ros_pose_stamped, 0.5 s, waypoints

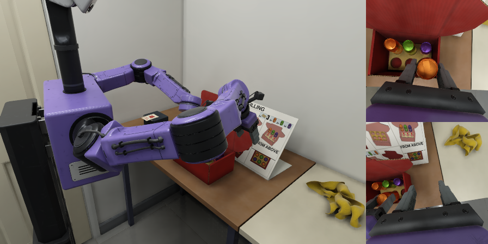R 580 -228 1134, 49 10 -86, 21 -98 0, 58. L 532 -50 1041, 49 7 -87, 13 -99 0, 52. Base. Camera 10 -817 1565, 42 80 -43, 89 -46 1
right_pose: {position: {x: 0.5797, y: -0.2278, z: 1.1339}, orientation: {x: -0.961, y: -0.100, z: -0.258, w: 0.027}}
right_gripper: {position: 0.0580}
left_pose: {position: {x: 0.5320, y: -0.0500, z: 1.0414}, orientation: {x: -0.965, y: -0.064, z: -0.255, w: 0.018}}
left_gripper: {position: 0.0522}
base: {forward: 0.0000, left: 0.0000, turn_left: 0.000}

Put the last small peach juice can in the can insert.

right_pose: {position: {x: 0.5795, y: -0.2279, z: 1.1340}, orientation: {x: -0.960, y: -0.100, z: -0.258, w: 0.027}}
left_pose: {position: {x: 0.5391, y: -0.0491, z: 0.9629}, orientation: {x: -0.965, y: -0.064, z: -0.255, w: 0.018}}
left_gripper: {position: 0.0422}
base: {forward: -0.0002, left: 0.0000, turn_left: 0.000}
